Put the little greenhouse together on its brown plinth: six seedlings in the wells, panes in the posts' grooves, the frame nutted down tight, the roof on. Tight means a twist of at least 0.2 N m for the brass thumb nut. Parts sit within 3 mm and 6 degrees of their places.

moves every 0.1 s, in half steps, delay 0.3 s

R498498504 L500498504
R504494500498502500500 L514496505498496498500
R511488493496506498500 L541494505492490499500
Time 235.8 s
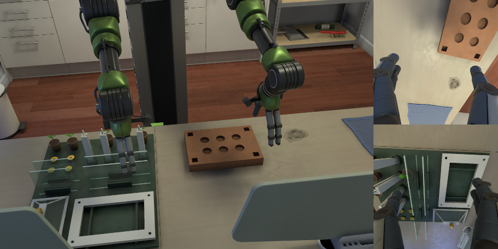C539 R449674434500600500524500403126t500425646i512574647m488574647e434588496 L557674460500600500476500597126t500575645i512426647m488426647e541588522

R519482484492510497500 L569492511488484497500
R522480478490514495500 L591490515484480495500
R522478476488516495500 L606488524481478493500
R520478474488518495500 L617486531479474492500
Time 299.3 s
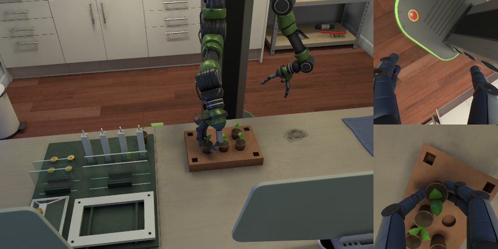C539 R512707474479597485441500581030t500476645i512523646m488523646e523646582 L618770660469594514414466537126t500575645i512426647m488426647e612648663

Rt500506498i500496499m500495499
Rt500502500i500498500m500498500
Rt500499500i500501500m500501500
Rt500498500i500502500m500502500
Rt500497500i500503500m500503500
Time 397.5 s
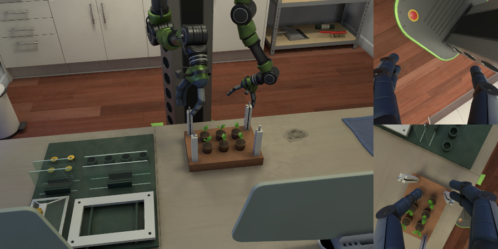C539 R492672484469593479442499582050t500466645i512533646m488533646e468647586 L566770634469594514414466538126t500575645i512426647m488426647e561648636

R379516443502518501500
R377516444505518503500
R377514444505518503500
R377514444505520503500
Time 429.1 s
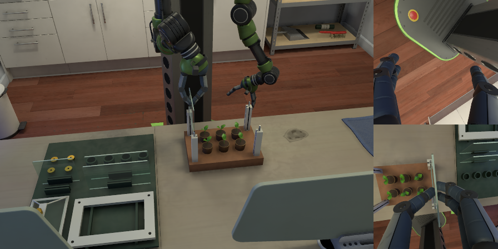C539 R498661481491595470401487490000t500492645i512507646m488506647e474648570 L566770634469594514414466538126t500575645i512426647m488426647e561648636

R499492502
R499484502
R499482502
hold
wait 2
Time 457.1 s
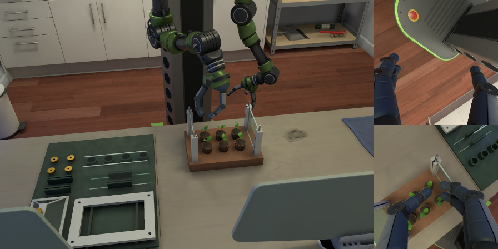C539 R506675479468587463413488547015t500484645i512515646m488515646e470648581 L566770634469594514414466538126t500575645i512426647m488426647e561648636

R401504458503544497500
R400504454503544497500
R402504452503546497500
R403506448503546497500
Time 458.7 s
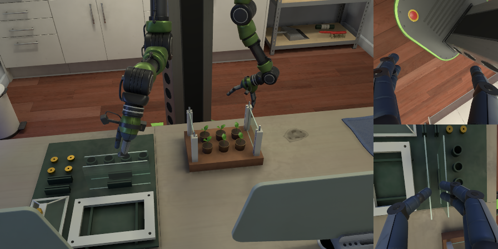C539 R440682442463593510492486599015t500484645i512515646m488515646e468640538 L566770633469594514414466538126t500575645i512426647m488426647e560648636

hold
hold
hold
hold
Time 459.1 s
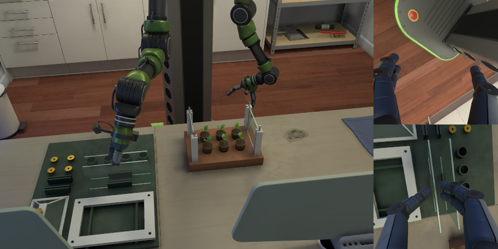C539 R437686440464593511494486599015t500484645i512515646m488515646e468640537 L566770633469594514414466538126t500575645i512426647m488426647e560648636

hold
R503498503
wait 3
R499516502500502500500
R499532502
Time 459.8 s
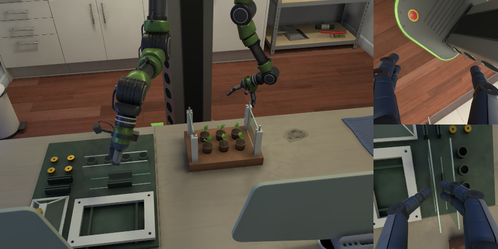C539 R437686441464593511494486599015t500484645i512515646m488515646e468640537 L566770633469594514414466538126t500575645i512426647m488426647e560648636

R499542502500502498500
R499538502
R501526504
R501512504
hold
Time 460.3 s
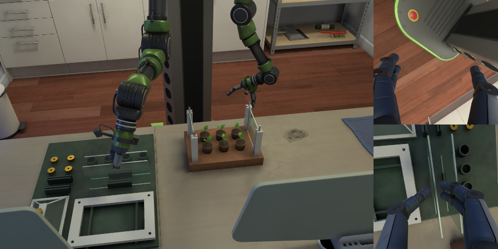C539 R437692441464593511495486599015t500484645i512515646m488515646e468640538 L566770633469594514414466538126t500575645i512426647m488426647e560648636

hold
hold
Rt500505500i500496500m500495500
hold
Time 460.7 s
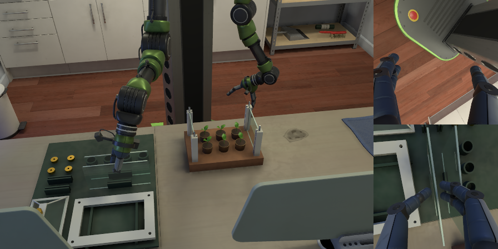C539 R437694441465593511495486599015t500484645i512515646m488515646e468640538 L566770633469594514414466538126t500575645i512426647m488426647e560648636

Ri500496500
Rt500505500i500495500m500495500
Rt500505500i500495500m500495500
Rt500505500i500495500m500495500
Rt500499500i500495500m500499500
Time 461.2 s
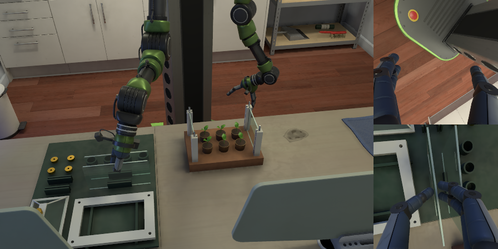C539 R437694441465593511495486599005t500489645i512511646m488510646e468640538 L566770633469594514414466538126t500575645i512426647m488426647e560648636

Rt500503499i500498499m500497499
Rt500509496i500494497m500493497
Rt500516492i500491495m500489495
Ri500490495
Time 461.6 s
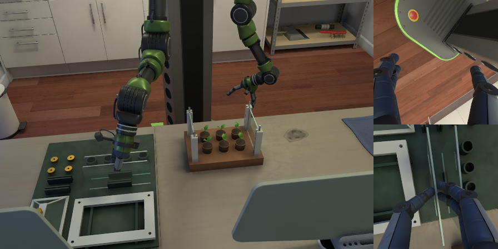C539 R437694441465593511495486599001t500490646i512507647m488508647e468640538 L566770633469594514414466538126t500575645i512426647m488426647e560648636

Rt500515493i500489495m500488495
Rt500514493
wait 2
R500484502
R500470502
R500454502
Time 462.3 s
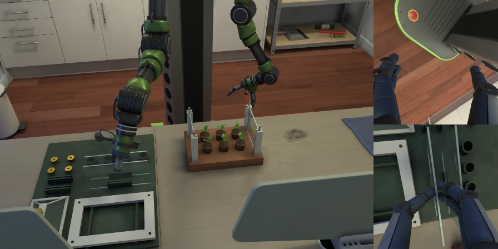C539 R437694441465593511495486599000t500493645i512507646m488507647e468640538 L566770633469594514414466538126t500575645i512426647m488426647e560648636

R500444502
R500440502
R500442502
R500458502
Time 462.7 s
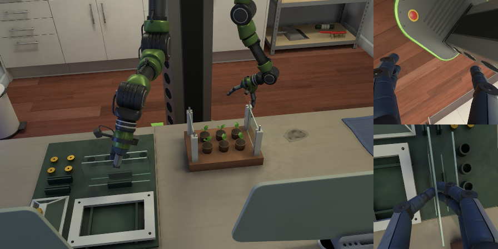C539 R437688441465593511494486599000t500493645i512507646m488507647e468640538 L566770633469594514414466538126t500575645i512426647m488426647e560648636

hold
hold
hold
hold
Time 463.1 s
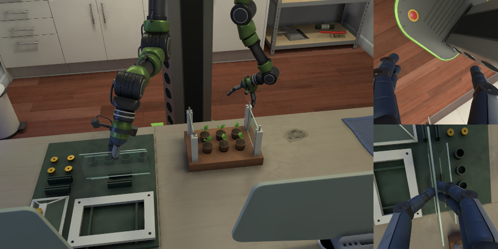C539 R437681441465593511494486599000t500493645i512507646m488507647e467640537 L566770633469594514414466538126t500575645i512426647m488426647e560648636

B501502500
B504509500
B509519500
B514530500
B518539500
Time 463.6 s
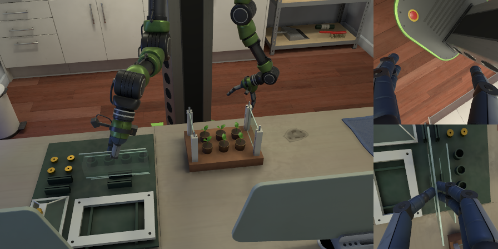C539 R438681441465593511494486599000t500493645i512507646m488507647e469639537 L566770634469594514414466538126t500575645i512426647m488426647e562648637

B522546500
B525552500
B526557500
B527559501
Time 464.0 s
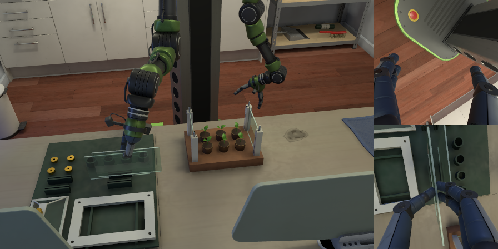C539 R453681443465593511494486599000t500493645i512507646m488507647e487640539 L582770635469594514414466538126t500575645i512426647m488426647e580648638

B528559501
B528558500
B526556500
B524552500
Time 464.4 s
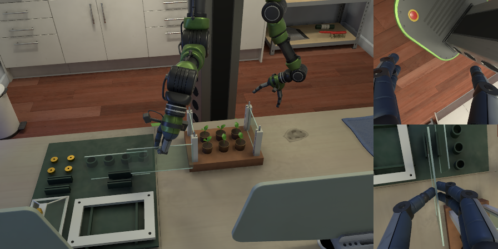C539 R481681446465593511494486599000t500493645i512507646m488507647e514639542 L609770639469594514414466538126t500575645i512426647m488426647e607648642

Rt500513494m500487494 B521545500
B517537500
R494500501 B513528500
B509519500
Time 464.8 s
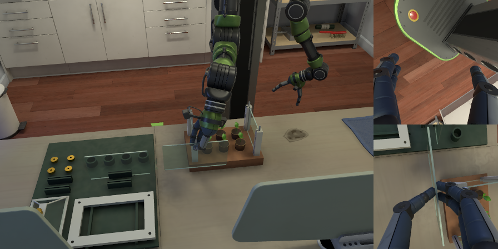C539 R507681449465593511494486599000t500493645i512507646m488507647e539640545 L635770642469594514414466538126t500575645i512426647m488426647e632648645

B504509500
hold
hold
R496478501 B500500500
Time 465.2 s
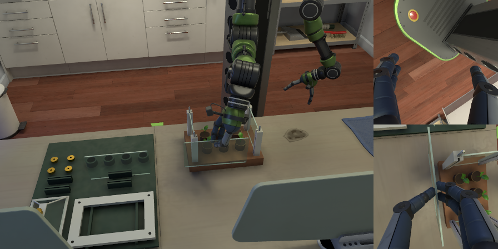C539 R519681450464593511494486599000t500493645i512507646m488507647e549640546 L647770643468594513414466538126t500575645i512426647m488426647e642648646

R502450501
R505416503
R504396509
R503386530
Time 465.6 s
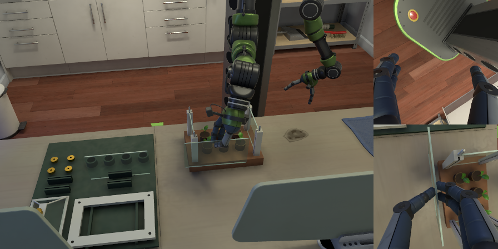C539 R518679450465593511494486599000t500493645i512507646m488507647e549639546 L647770643469594514414466538126t500575645i512426647m488426647e642648646

R503384553
R505396581
R509410603
R513430622
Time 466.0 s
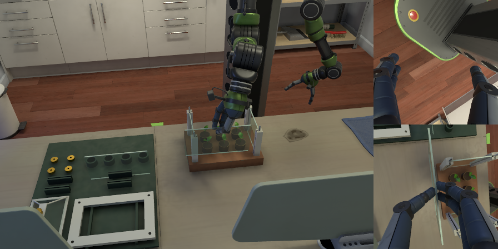C539 R519662452465593510494487599000t500493645i512507646m488507647e549639545 L647770643469594514414466538126t500575645i512426647m488426647e642648646

R516446632
R515462636
R513476639
R511498631
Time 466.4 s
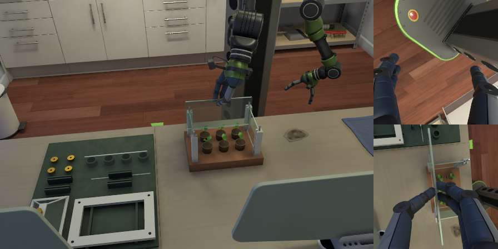C539 R521648469465593510494487599000t500493645i512507646m488507647e550643554 L647770643469594514414466538126t500575645i512426647m488426647e642648646

R510520617
R508542584
R506552550502502500500
R501540522
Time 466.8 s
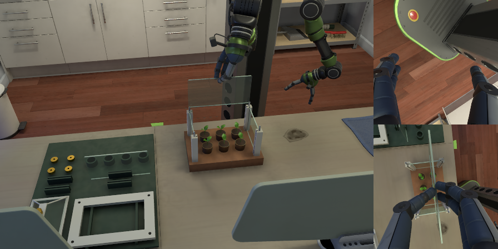C539 R523644492465593510494487599000t500493645i512507646m488507647e552647571 L647770643469594514414466538126t500575645i512426647m488426647e642648646

R500522508
hold
hold
hold
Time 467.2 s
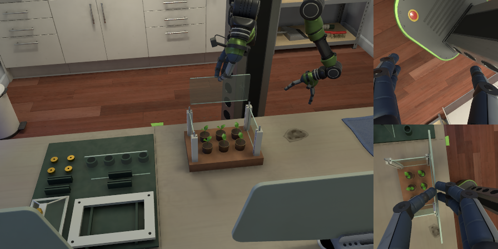C539 R524652500465593511495486599000t500493645i512507646m488507647e554648581 L647770643469594514414466538126t500575645i512426647m488426647e642648646

R503502503498496500500
R505506505498494499500
R505514505
R503520503
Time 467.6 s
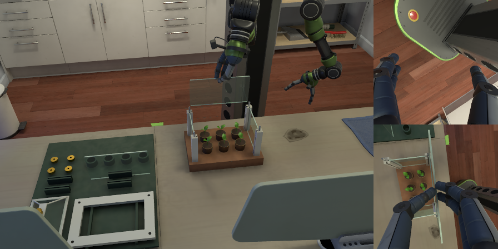C539 R524652500465593511495486599000t500493645i512507646m488507647e554648581 L647770643469594514414466538126t500575645i512426647m488426647e642648646

R500520502
R500516500
R500510502
hold
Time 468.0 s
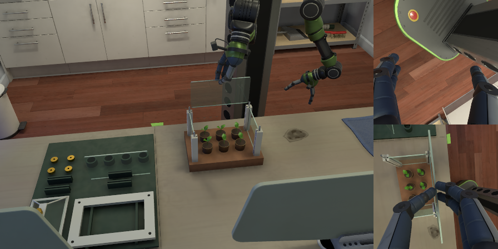C539 R525655500465593509492487599000t500493645i512507646m488507647e554648584 L647770643469594514414466538126t500575645i512426647m488426647e642648646

hold
hold
hold
R498500500
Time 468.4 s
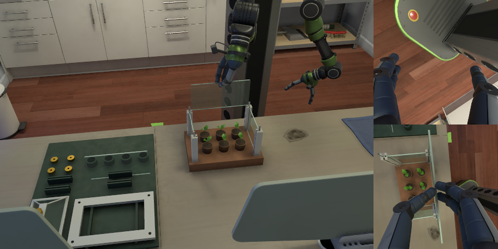C539 R525657500465593509492487599000t500493645i512507646m488507647e554648585 L647770643469594514414466538126t500575645i512426647m488426647e642648646

hold
R498502500
R500502502
R500506502
R500506502
R500508502
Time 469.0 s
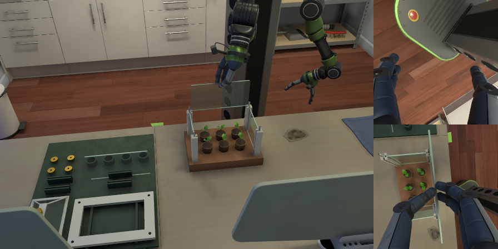C539 R524658500465593509492487599000t500493645i512507646m488507647e554648585 L647770643469594514414466538126t500575645i512426647m488426647e642648646

R500508502
hold
hold
hold
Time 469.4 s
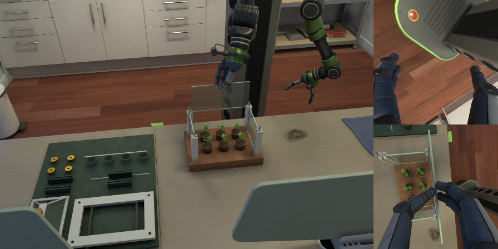C539 R525659500465593509492487599000t500493645i512507646m488507647e554648586 L647770643469594514414466538126t500575645i512426647m488426647e642648646

R499510502498500500500
R499524502
R499540502
R500552502
R500558502
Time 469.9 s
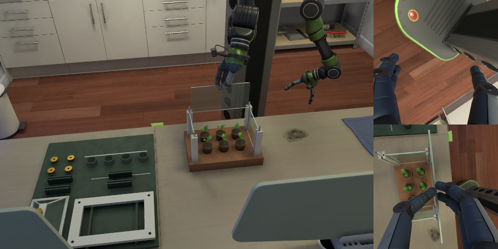C539 R524660500465593509492488599000t500493645i512507646m488507647e555648588 L647770643469594514414466538126t500575645i512426647m488426647e642648646

R500562502500498502500
R500564502
R500564502
R500560502498500500500
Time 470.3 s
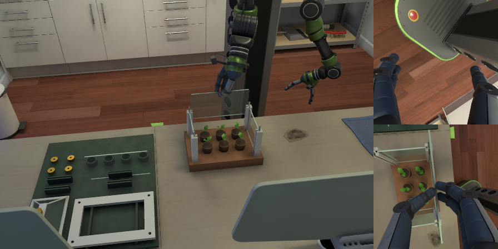C539 R524669500465593509492488599000t500493645i512507646m488507647e555648592 L647770643469594514414466538126t500575645i512426647m488426647e642648646

R499554502
R499542502
R499532502
R500518502
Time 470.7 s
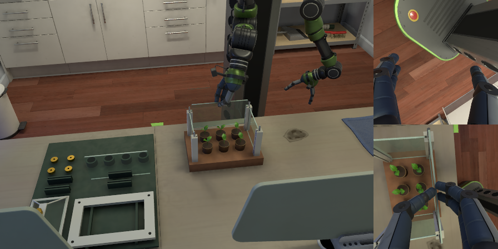C539 R524680500464593509492488599000t500493645i512507646m488507647e556647596 L647770643469594514414466538126t500575645i512426647m488426647e642648646

hold
hold
hold
hold
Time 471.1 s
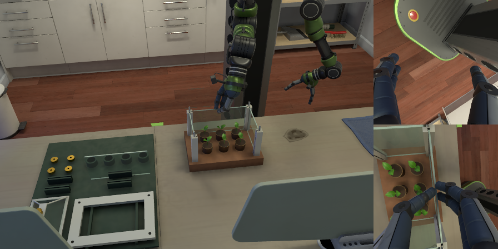C539 R524686500464593508492488599000t500493645i512507646m488507647e556647597 L647770643469594514414466538126t500575645i512426647m488426647e642648646

Rt500509496i500491496m500490495
Rt500503499i500497499m500496499
Rt500499500i500501500m500501500
Rt500498500i500502500m500502500
Rt500497500i500503500m500503500
Rt500496500i500504500m500504500
Rt500493500i500506500m500507500
hold
Rm500504500
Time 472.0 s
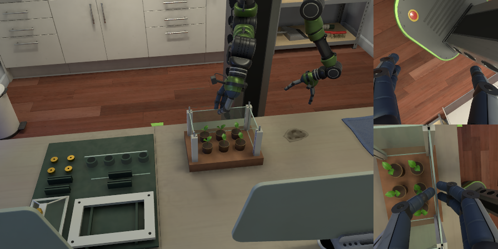C539 R524686500464593508492488599004t500489645i512511647m488510647e556647597 L647770643469594514414466538126t500575645i512426647m488426647e642648646

hold
hold
hold
R500496500
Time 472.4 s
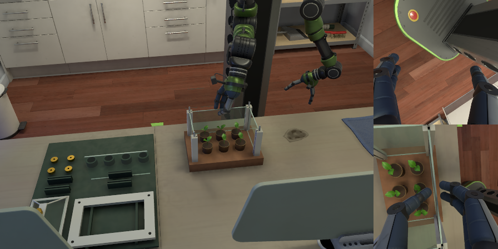C539 R524686500464593508492488599015t500483645i512515647m488516647e556647597 L647770643469594514414466538126t500575645i512426647m488426647e642648646

R500484500
R500468502
R499452502
R499444502
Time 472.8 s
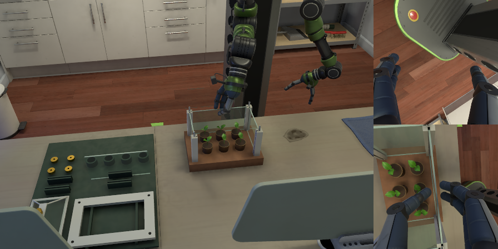C539 R524685500464593508492488599015t500483645i512516647m488516647e556647597 L647770643469594514414466538126t500575645i512426647m488426647e642648646

R499456502
hold
hold
R500498500
